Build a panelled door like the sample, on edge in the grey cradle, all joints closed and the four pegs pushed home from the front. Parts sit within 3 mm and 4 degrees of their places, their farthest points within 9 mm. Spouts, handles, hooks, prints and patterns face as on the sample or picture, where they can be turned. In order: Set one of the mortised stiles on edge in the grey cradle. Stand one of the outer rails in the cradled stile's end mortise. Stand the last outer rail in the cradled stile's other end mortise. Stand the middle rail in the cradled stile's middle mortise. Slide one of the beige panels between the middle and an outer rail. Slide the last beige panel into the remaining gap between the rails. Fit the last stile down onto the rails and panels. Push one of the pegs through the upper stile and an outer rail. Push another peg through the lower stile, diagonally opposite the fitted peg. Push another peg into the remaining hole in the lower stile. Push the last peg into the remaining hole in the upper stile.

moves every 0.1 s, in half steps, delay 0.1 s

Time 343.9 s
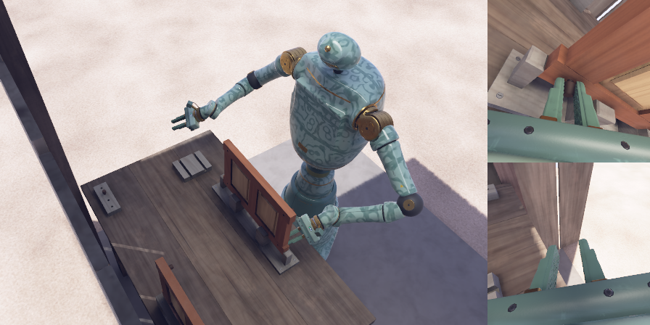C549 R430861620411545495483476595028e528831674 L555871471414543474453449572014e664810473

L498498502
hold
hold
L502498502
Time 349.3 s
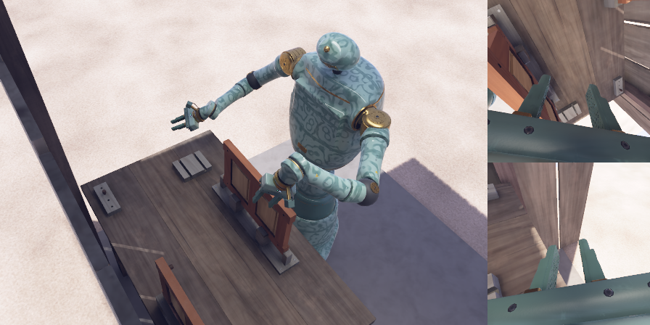C549 R429862620411546496483475595028e528831674 L525793463460592506408460501050e610778463

L480484521
hold
hold
hold
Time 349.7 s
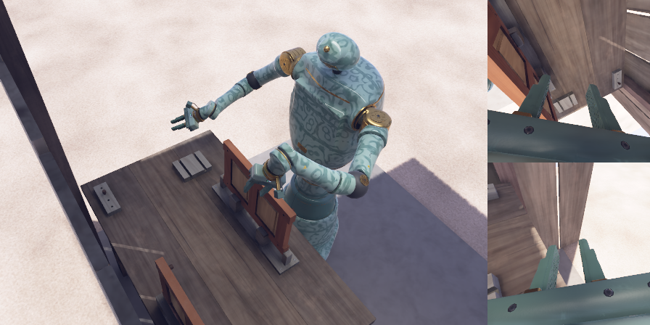C549 R429862620411546496483475595028e528831674 L519789468463592510407463498050e603773465

B501499503
B503495511
B505490524
B508484537
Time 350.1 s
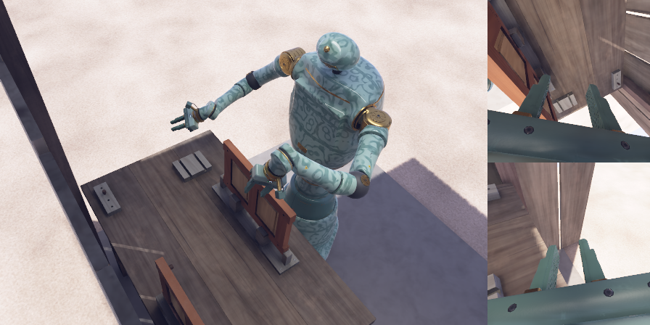C549 R428861618411545494482475595028e526831674 L520789467462592510407462497050e604774466

B512479550
B515475560
B517473567
B518470574
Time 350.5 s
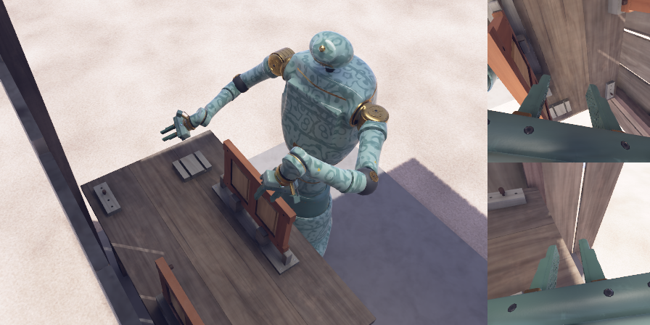C549 R418862598413545483469475592028e508831666 L529789460461592505409462485050e613774470

B519469578
B520467581
B520468580
B519469577
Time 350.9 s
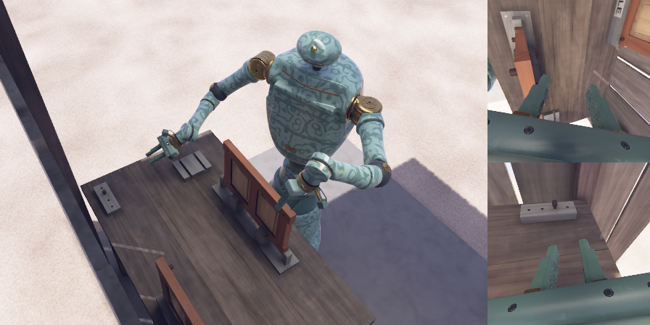C549 R408862561419546464450475583028e481831647 L546789451461592496414462465050e626774479

B518471571
B516473565
B513477556
B510482544
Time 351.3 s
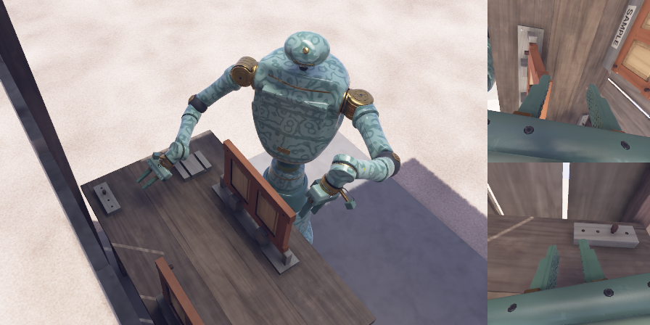C549 R406862524428546448433475570028e459831624 L564789446463592488424462448050e636774490

B508486533
B505491521
hold
hold
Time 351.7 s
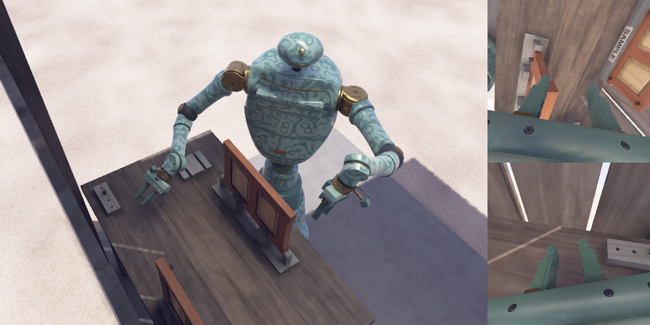C549 R407862506434546440426475563028e450831611 L573789445464592484430462440050e640774497

hold
hold
hold
hold
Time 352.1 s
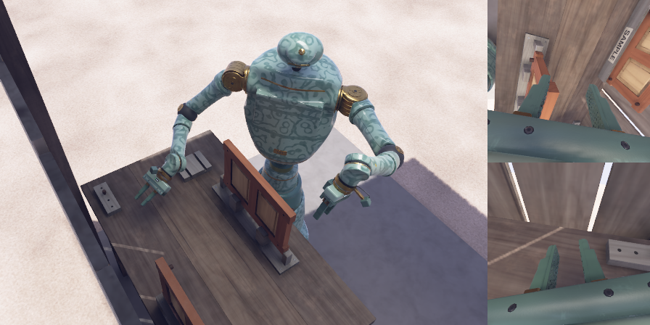C549 R408862506434546440426475563028e450831611 L573789445464592484429462440050e640774497

hold
R490502508501504496500
R474506520502510489500
R454510532504518481500
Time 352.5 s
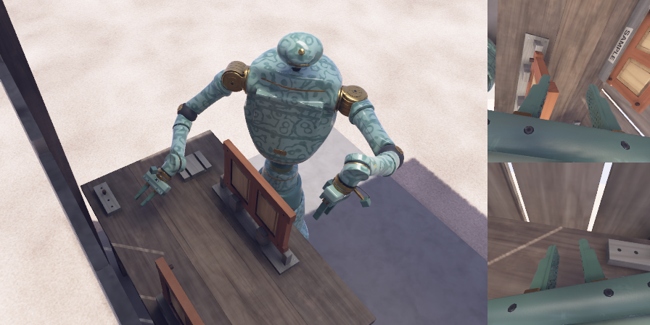C549 R407862507434546441427476564028e450830611 L573789445464592484429462440050e640774497

R440516544507522474500
R433518549508526470500
R431518552508528470500
R431518552506528470500
